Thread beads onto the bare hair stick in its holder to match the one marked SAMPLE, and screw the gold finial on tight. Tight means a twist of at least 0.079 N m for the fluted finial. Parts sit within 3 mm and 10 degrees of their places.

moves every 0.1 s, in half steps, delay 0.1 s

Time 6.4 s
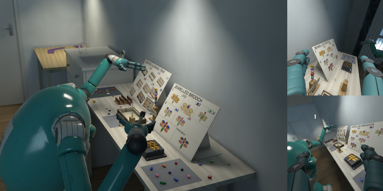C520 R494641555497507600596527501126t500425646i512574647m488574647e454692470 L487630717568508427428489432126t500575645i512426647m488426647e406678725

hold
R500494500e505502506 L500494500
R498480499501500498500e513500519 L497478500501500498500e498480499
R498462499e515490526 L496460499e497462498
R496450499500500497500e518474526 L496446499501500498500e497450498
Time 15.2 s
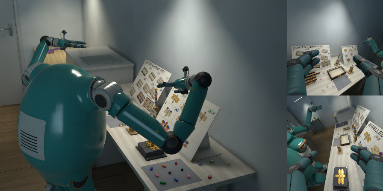C520 R535631620448546572585529544079t500447646i512543645m488543645e530654538 L402605759599508485486489402080t500553646i512456645m488456645e333647710

R548536468471512479500t500509497i500488487m500488487e503442452 Lt500491497i500512487m500512487
R547538470471512479500t500509493i500489492m500489492e501442456 Lt500491494i500511492m500511492
R545532470471512479500t500509489i500490497m500490497 Lt500491490i500511497m500511497
R545532470471514479500t500512486i500489499m500489499e498450470 Lt500487487i500510499m500510499
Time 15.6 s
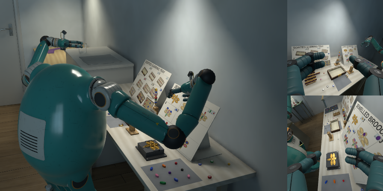C520 R544639614460566564592524532055t500457643i512529631m488529631e531645530 L402605759599508485486489402056t500543643i512470632m488470632e333647710

R547530470474514478500t500511490i500493500m500493500e495442466 Lt500489490i500506499m500506499
R545530470474514478500t500508495i500495500m500495500 Lt500492494i500505499m500505499
R544530471474516478500t500506499i500496500m500496500 Lt500495498i500503500m500503500
R544530471475516476500t500505500 Lt500495500
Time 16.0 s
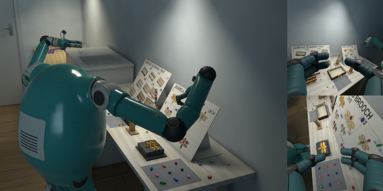C520 R554646607478583552597514519032t500471629i512520631m488520631e530634524 L402605759599508485486489402033t500529630i512479630m488479630e333647710

R545530470475516476500t500507500 Lt500494500
R545532470477516477500t500507500 Li500501499m500501499
R547532470477516477500 Lt500493498i500505498m500505498
R550532469477516475500t500500499 Lt500499500i500501500m500501500
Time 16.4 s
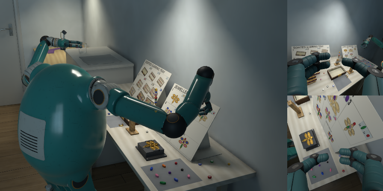C520 R566654599501594534600498504021t500479630i512517631m488517631e529629522 L402605759599508485486489402024t500522629i512482630m488482630e333647710

R550534467479516475500t500502499i500497499m500497499 Lt500495498i500504499m500504499
R553538466480518474500t500502500i500499500m500499500 Lt500500501i500498501m500498501
R557542466480518474500t500503499i500498499m500498499
R561550467482518474500t500501501i500501501m500501501
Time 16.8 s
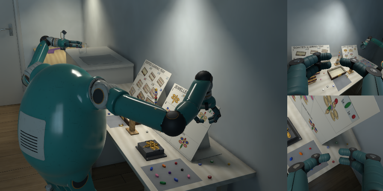C520 R576661592519596519598481495017t500481629i512515630m488515630e528627520 L402605759599508485486489402017t500519628i512484630m488484630e333647710

R565560473487518476500
R567570480491516484500t500500501
R565578492496514499500i500501500m500501500
R561580501502514513500e526532546
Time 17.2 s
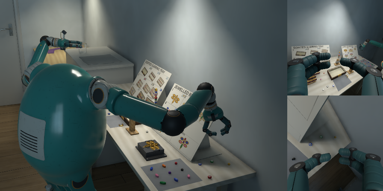C520 R591674585536593505593465486017t500482630i512516631m488516631e529627521 L402605759599508485486489402021t500520629i512482630m488482630e333647710

R553574511501512526500e534544565
R542570519501508532500e539546585
R533566527498506533500
R526560533497506531500
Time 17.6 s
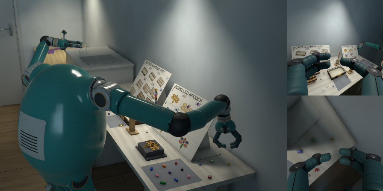C520 R602693587516599502596485477018t500482630i512517631m488517631e538637540 L402605759599508485486489402021t500520629i512482630m488482630e333647710

R519552530497506525500
R513538524499504515500
R506520513
R502506505499500502500
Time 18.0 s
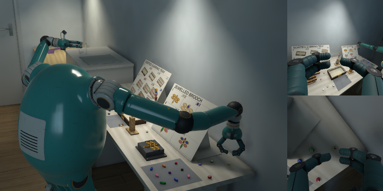C520 R606703593500600500597500474018t500482630i512517631m488517631e541641555 L402605759599508485486489402021t500520629i512482630m488482630e333647710

hold
R500500500
hold
hold
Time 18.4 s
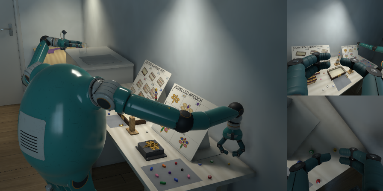C520 R606703593500600500597500474018t500482630i512517631m488517631e542641556 L402605759599508485486489402021t500520629i512482630m488482630e333647710

hold
R498522495
R493544489
R495554490
R499550496
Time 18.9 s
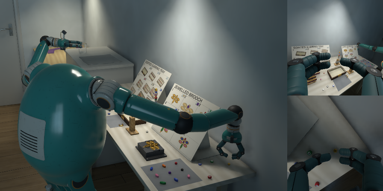C520 R605709592500600500597500474018t500482630i512517631m488517631e541644555 L402605759599508485486489402021t500520629i512482630m488482630e333647710

R500540500
R499530502
R500518500
R500514500
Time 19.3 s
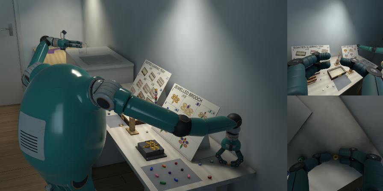C520 R605716592500600500597500474017t500482629i512516630m488516630e540646557 L402605759599508485486489402021t500520629i512482630m488482630e333647710

hold
R500514500
hold
Rt500500502
Rm500501502
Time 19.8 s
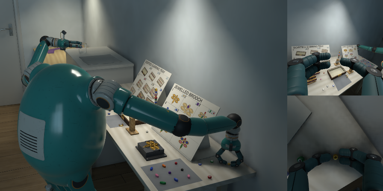C520 R605716592500600500597500474017t500482629i512516630m488516630e540646557 L402605759599508485486489402021t500520629i512482630m488482630e333647710

hold
Ri500501501
R500510500t500500502
R500506500m500501502
Rt500500502i500500501m500501502
R500506500t500500502i500500501
Ri500500501m500501502
hold
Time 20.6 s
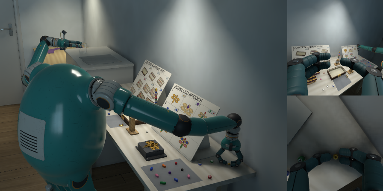C520 R605716592500600500597500474017t500483630i512517631m488516631e540646557 L402605759599508485486489402021t500520629i512482630m488482630e333647710

hold
R500504500
R502500501t500499501
hold
R501502503i500500499
R501506503m500501500
R501508503
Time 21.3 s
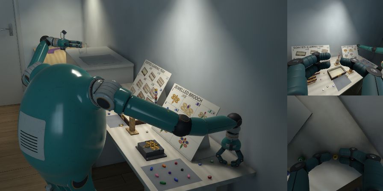C520 R605716592500600500597500474017t500483630i512517631m488516632e540646557 L402605759599508485486489402021t500520629i512482630m488482630e333647710

R500508500t500499500
hold
hold
Rt500504500i500495500m500495500
Rt500505500
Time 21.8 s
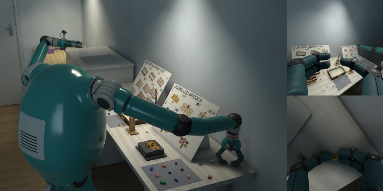C520 R605716592500600500597500474016t500483629i512516631m488516631e540646557 L402605759599508485486489402021t500520629i512482630m488482630e333647710

Ri500495500m500495500
Rt500503500i500495500m500495500
Rt500503500i500495500m500496500
Rt500498500i500495500m500500501
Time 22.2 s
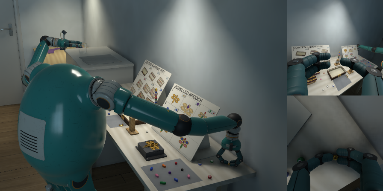C520 R605716592500600500597500474005t500488629i512509630m488511630e540646557 L402605759599508485486489402021t500520629i512482630m488482630e333647710

Ri500495500m500501500
Rt500501500i500500499m500499500
Ri500502500
Ri500501500m500498500
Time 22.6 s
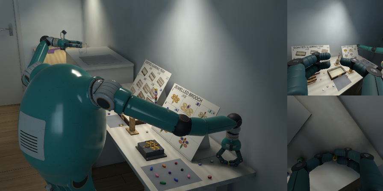C520 R605716592500600500597500474005t500487629i512506630m488511630e540646557 L402605759599508485486489402021t500520629i512482630m488482630e333647710

hold
hold
R500498500
R498490499
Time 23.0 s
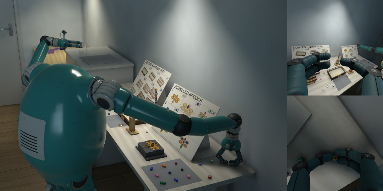C520 R605716592500600500597500474004t500488629i512507630m488511630e540646557 L402605759599508485486489402021t500520629i512482630m488482630e333647710

R498472499t500502499m500497499
R499454497501500498500i500499500e501488481
R498434499502500490500
R496416499502500484500
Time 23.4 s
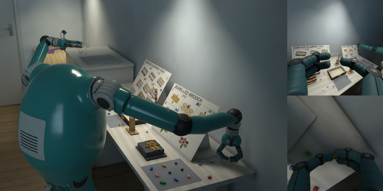C520 R605709592501600501597499474003t500488629i512507630m488510631e541644555 L402605759599508485486489402021t500520629i512482630m488482630e333647710

R496402499504500478500
R494398498504500478500
R492398499504500484500e497454463
R489398502502500490500e499458478
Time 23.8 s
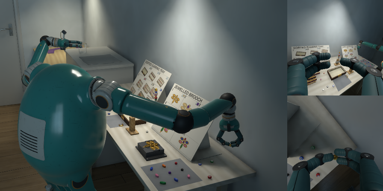C520 R604684592519598503595483474003t500488629i512506630m488510631e539632540 L402605759599508485486489402021t500520629i512482630m488482630e333647710

R476402506501500496500
R463406508
R445416512501500503500
R428430516501500504500
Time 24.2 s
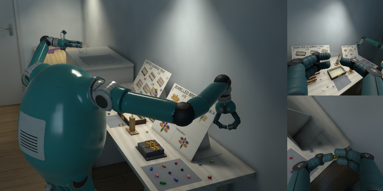C520 R599666594521598504594481474003t500488629i512506630m488510631e539625537 L402605759599508485486489402021t500520629i512482630m488482630e333647710

R416450520
R406468523501500504500e487464476
R400484523502500507500
R399492525
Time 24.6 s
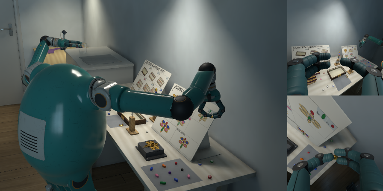C520 R577655599518598504595483473003t500488629i512506630m488510631e536615531 L402605759599508485486489402021t500520629i512482630m488482630e333647710

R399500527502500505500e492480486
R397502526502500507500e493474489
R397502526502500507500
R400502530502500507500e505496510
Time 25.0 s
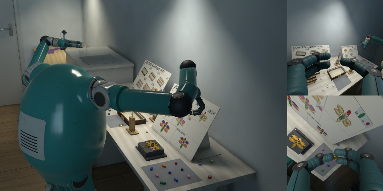C520 R557655604516599505595486473003t500488629i512506630m488510631e534612530 L402605759599508485486489402021t500520629i512482630m488482630e333647710

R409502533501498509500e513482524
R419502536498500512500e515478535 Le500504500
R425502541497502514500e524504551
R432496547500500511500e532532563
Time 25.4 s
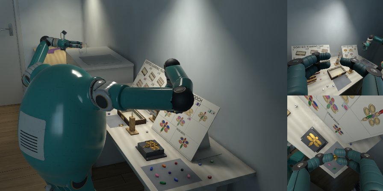C520 R538655612510599504596491473003t500488629i512506630m488510631e537608534 L402605759599508485486489402021t500520629i512482630m488482630e333648710

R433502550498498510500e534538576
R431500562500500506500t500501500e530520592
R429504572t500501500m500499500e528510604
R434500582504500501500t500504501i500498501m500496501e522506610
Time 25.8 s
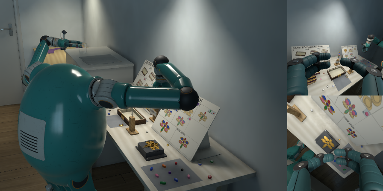C520 R522655624505600504596497474000t500490628i512506630m488508630e544614551 L402605759599508485486489402021t500520629i512482630m488482630e333647710

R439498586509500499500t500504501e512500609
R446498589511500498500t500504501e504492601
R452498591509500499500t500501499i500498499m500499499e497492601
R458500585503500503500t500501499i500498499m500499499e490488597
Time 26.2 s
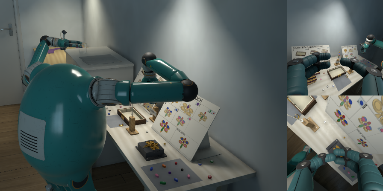C520 R510655643506599509596496474000t500494630i512505631m488505631e547614575 L402605759599508485486489402021t500520629i512482630m488482630e333647710

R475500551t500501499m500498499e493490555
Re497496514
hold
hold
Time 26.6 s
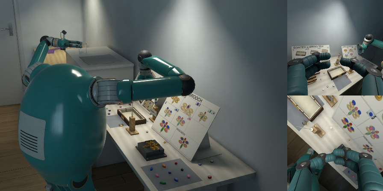C520 R505655652505599509596498474000t500494629i512504630m488504630e546612588 L402605759599508485486489402021t500520629i512482630m488482630e333647710

hold
hold
R510516497501522503500m500501500 L500500500
R517534494501548504500t500496500i500505500m500505500
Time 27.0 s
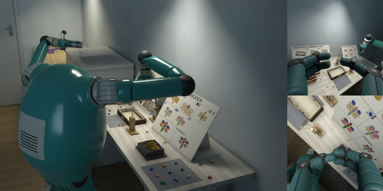C520 R506655652505599509596498472000t500493629i512504630m488504630e546612588 L402605759599508485486489402021t500520629i512482630m488482630e333647710

R522542491502564507500t500491500i500510500m500510500
R524542494504574506500t500489500i500512500m500511500
R522540493506580506500t500493501
R520536492509580505500
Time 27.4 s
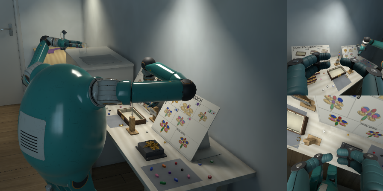C520 R511665650505600509564504423014t500484629i512515630m488514630e547617582 L402605759599508485486489402021t500520629i512482630m488482630e333647710

R517534494511580506500
R517532494512580507500
R517530494513580505500
R515530493515578505500
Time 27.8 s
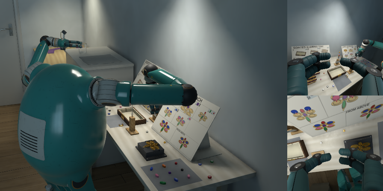C520 R515672649508599514509513401016t500483630i512516630m488516630e547621576 L402605759599508485486489402021t500520629i512482630m488482630e333647710

R515532493517578506500
R515530495517578506500
R515530495516578510500
R515530495512578513500e498516482
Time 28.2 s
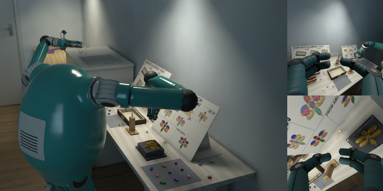C520 R518679648512597519452523415016t500483630i512516630m488516630e547625571 L402605759599508485486489402021t500520629i512482630m488482630e333647710

R515528495510580514500e498516489
R514528497509580516500e496520492
R514530497506578517500
R517530495504578518500
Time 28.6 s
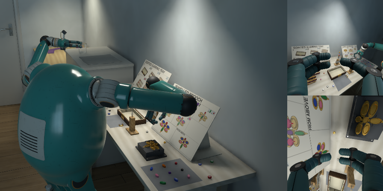C520 R521686647512598517411519459016t500483630i512516630m488516630e546629569 L402605759599508485486489402021t500520629i512482630m488482630e333647710

R517532495500578517500
R517534495498578516500
R517534495498580516500
R517536495496580516500
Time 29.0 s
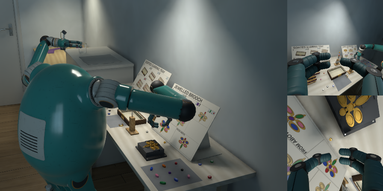C520 R525693645508599510402506517016t500483630i512516630m488516630e545636569 L402605759599508485486489402021t500520629i512482630m488482630e333647710

R516540497495578515500
R518544496493576514500
R516542497491566512500
R511538498494552506500
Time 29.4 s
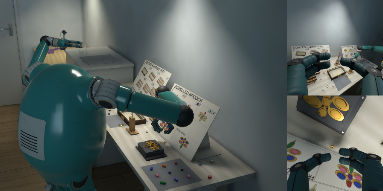C520 R528701644502600503422500563016t500483630i512516630m488516630e543641570 L402605759599508485486489402021t500520629i512482630m488482630e333647710

R504522499497528503500
R501508498
R500502500500502500500
hold
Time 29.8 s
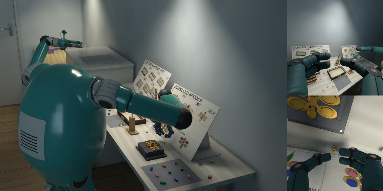C520 R529705644500600500435500576016t500483630i512516630m488516630e542644571 L402605759599508485486489402021t500520629i512482630m488482630e333647710

R500500500
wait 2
R503518497
R506534496
R505542498
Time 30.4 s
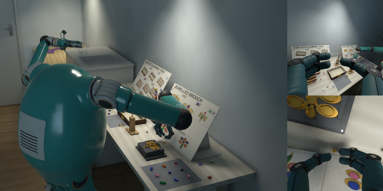C520 R529709643500600500435500576016t500483630i512516630m488516630e542646570 L402605759599508485486489402021t500520629i512482630m488482630e333647710

R504538499e496510499
R501532498
R500522500
R500514500
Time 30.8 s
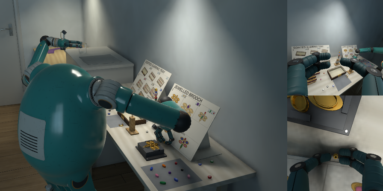C520 R530716643500600500435500576016t500483629i512516630m488516630e541648570 L402605759599508485486489402021t500520629i512482630m488482630e333647710

R500510500t500499500
R500510500
R500510500t500499501i500501501m500501501
hold
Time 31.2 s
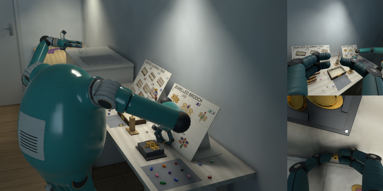C520 R530716643500600500435500576016t500482629i512516630m488516630e541648570 L402605759599508485486489402021t500520629i512482630m488482630e333647710

Ri500501502
Rt500499502
Rm500502502
Ri500502502
R500508500i500502503
R500504500t500499502m500502502
Rt500499502
Rt500499502i500503503m500502502
Rt500499502
Rm500502502
Rt500504501i500497501m500497501
Rt500505500i500495500m500495500
Ri500495500m500494500
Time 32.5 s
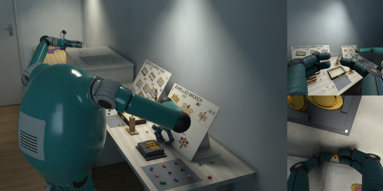C520 R530715643500600500435500576015t500483630i512515631m488516631e541648570 L402605759599508485486489402021t500520629i512482630m488482630e333647710

Rt500504500i500495500m500494500
Rt500503500i500495500m500495500
Rt500498500i500495500m500499500
Ri500495500
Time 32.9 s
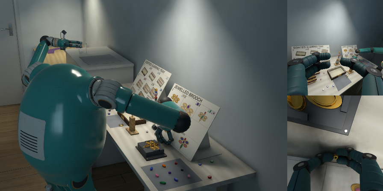C520 R530715644500600500435500576004t500488630i512509630m488510631e541648570 L402605759599508485486489402021t500520629i512482630m488482630e333647710

Rt500501499i500501500m500498499
hold
hold
R499502497t500501500i500500501m500499500
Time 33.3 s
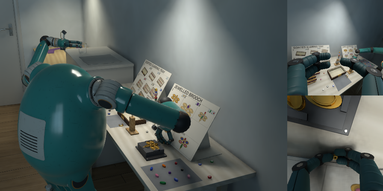C520 R530716644500600500435500576004t500488629i512507630m488510630e541648570 L402605759599508485486489402021t500520629i512482630m488482630e333647710

R499498497t500499500i500499500m500499500
R501498498t500497500i500501500m500502500
Rt500496500i500502500m500503500
Rt500495500i500504500m500505500
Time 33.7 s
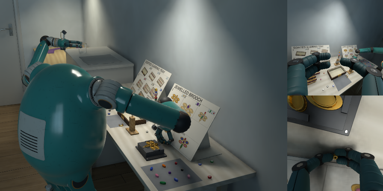C520 R530715643500600500435500576006t500486629i512507630m488511630e541648570 L402605759599508485486489402021t500520629i512482630m488482630e333647710

Ri500508500m500505500
Rt500499500
hold
R498500499i500503500m500501500
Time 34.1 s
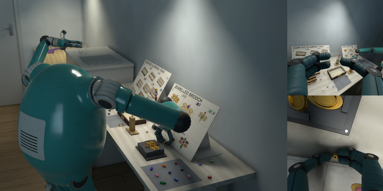C520 R530715643500600500435500576016t500482629i512514630m488516630e541648570 L402605759599508485486489402021t500520629i512482630m488482630e333647710

R496500499
R497502497i500501501
R497504497
R498506499
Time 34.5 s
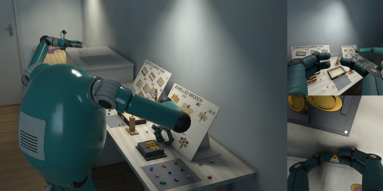C520 R530715643500600500435500576017t500483629i512516630m488516630e541648570 L402605759599508485486489402021t500520629i512482630m488482630e333647710

R500506500
hold
Rt500500501
Ri500501501m500501501
Rt500504501i500497501m500497501
Rt500505501i500496501m500496501
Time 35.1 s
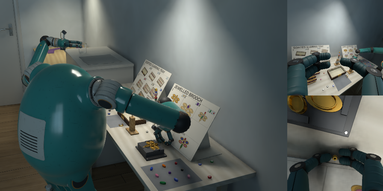C520 R529716643500600500435500576016t500483629i512516630m488516630e541648570 L402605759599508485486489402021t500520629i512482630m488482630e333647710

Ri500495500m500495500
Rt500504500i500495500m500495500
Rt500503500i500495500m500495500
Rt500498500i500496500m500501500
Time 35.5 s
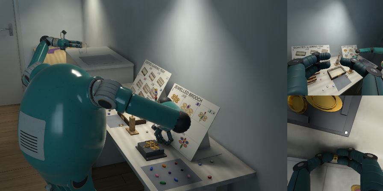C520 R529716643500600500435500576005t500488629i512510630m488511631e541648570 L402605759599508485486489402021t500520629i512482630m488482630e333647710

Ri500495500m500501500
Rt500499500i500498500m500499500
Rt500502500i500501501m500498500
hold
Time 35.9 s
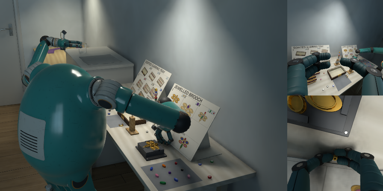C520 R529716643500600500435500576004t500487629i512506630m488511630e541648570 L402605759599508485486489402021t500520629i512482630m488482630e333647710

hold
hold
R498498499
R498490499
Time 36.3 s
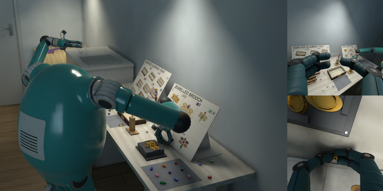C520 R529716643500600500435500576004t500488629i512507630m488511630e541648570 L402605759599508485486489402021t500520629i512482630m488482630e333647710

R500474500500498500500i500500499m500498499
R500460500503496499500t500502499i500499499m500497499
R497442501509494493500
R493430502514490486500
